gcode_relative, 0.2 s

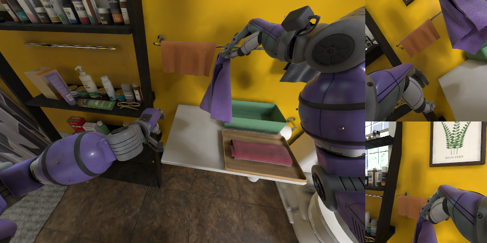R 571 -48 427, 38 64 -66, 87 0 50, 0, tips 12 46 122, 23 44 123, 7 62 125, -10 43 56. L 516 169 160, 48 0 -87, -87 0 -48, 44, tips 15 -17 124, 23 -76 126, 6 -76 125, -10 -40 66. Base. Head 9 45. Camera 173 15 535, 70 11 -70, 16 -99 0

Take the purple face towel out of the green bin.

T2 G91 G1 X0.0 Y0.0 Z0.0 A0.0 B0.0 C0.0 S43.7
M100 (base) -9.7 14.5 0.0
